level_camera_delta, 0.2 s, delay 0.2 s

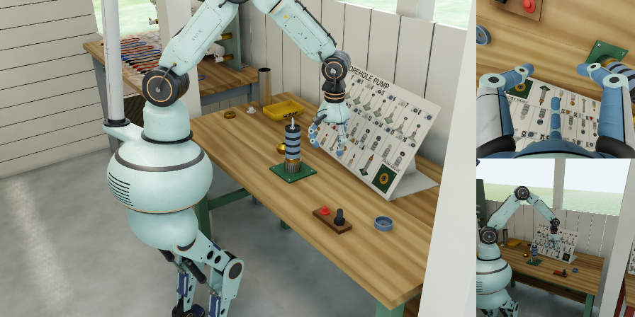R 247 707 1327, -1 100 1, -29 -2 96, 76, tips 0 -47 146, 40 23 147, -40 23 146. Base. Camera 880, -3 49 87, 100 6 0

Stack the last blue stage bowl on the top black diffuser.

R554546420498501499501t500499500i501500500m500500500
